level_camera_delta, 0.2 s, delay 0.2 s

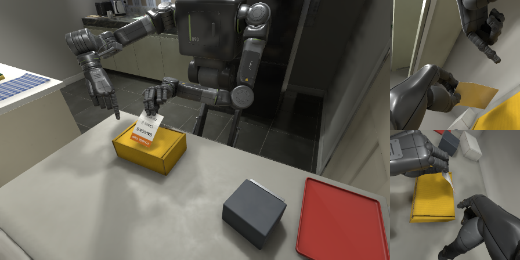R -304 364 606, -6 99 9, 55 10 -83, 71, tips 15 -12 123, 15 106 124, 7 44 74, -10 40 66, -22 39 60. L -154 367 564, 1 41 -91, 21 89 41, 0, tips 15 -44 122, 23 -58 125, 6 -55 125, -10 -43 56, -22 -41 52. Base. Camera 537, -2 62 79, 100 3 0

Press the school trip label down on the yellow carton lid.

R499501497502496501499t500500500i500500500m500500500r500500500l500500500 L481501512498499501501t499498500i499501500m500501500r500500500l501500500 B500500500
